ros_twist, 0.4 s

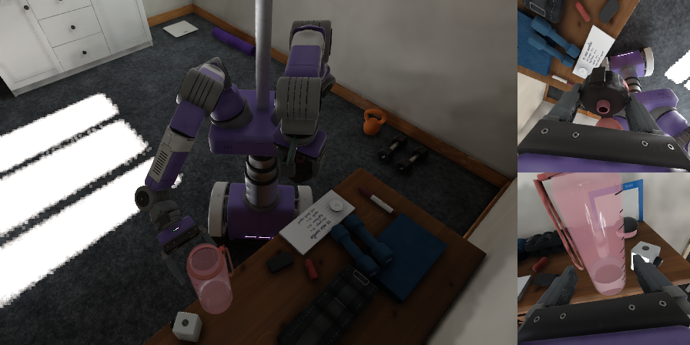R 644 -120 945, 69 65 -31, 68 -73 0, 94. L 478 110 1161, -23 11 -97, -42 -91 0, 72. Camera 960 47 1691, -65 -4 -76, -6 100 0

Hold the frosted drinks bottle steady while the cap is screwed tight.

right_twist: {linear: {x: 0.093, y: 0.086, z: 0.001}, angular: {x: 0.00, y: 0.00, z: 0.00}}
right_gripper: {position: 0.094}
left_twist: {linear: {x: 0.000, y: 0.000, z: 0.000}, angular: {x: 0.00, y: 0.00, z: 0.00}}
left_gripper: {position: 0.062}
